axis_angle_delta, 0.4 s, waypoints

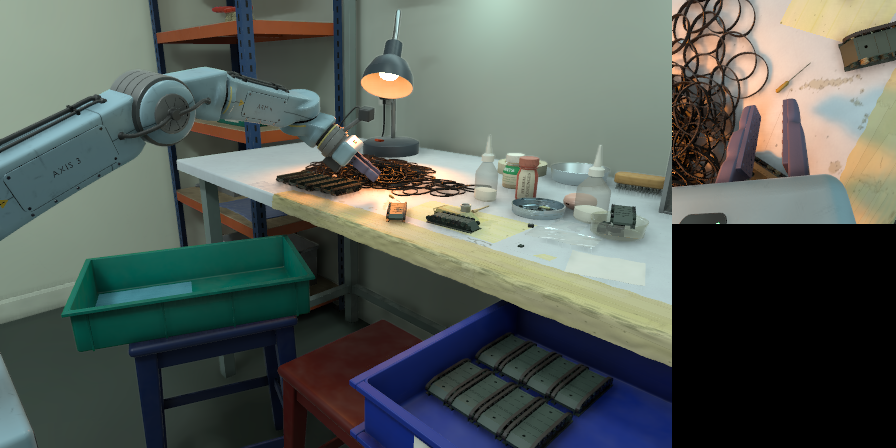R 837 -12 798, 45 -63 -64, -81 -59 1, 22. Base. Camera 146 -683 1016, 63 71 -32, 75 -67 -2

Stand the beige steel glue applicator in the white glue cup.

position: 0.3 -0.6 -0.3; rotation: 0.21 -0.06 -0.98 0.8; gripper: 2.6
base: 0.0 0.0 0.0
